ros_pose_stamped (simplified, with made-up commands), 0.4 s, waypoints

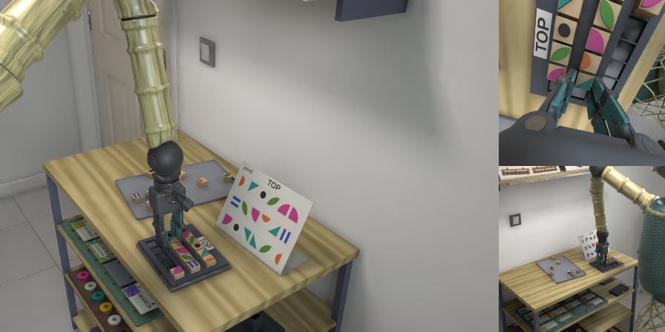R 508 -383 41, 1 0 -100, -83 56 -1, 30. Base. Camera -412 -933 825, 83 30 -47, 36 -93 4
pose: {position: {x: 0.5082, y: -0.3830, z: 0.0411}, orientation: {x: -0.468, y: 0.884, z: -0.004, w: 0.002}}
gripper: {position: 0.0296}
base: {forward: 0.0000, left: 0.0000, turn_left: 0.000}

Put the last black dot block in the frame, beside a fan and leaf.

pose: {position: {x: 0.5081, y: -0.3825, z: 0.0436}, orientation: {x: -0.466, y: 0.885, z: -0.004, w: 0.002}}
gripper: {position: 0.0398}
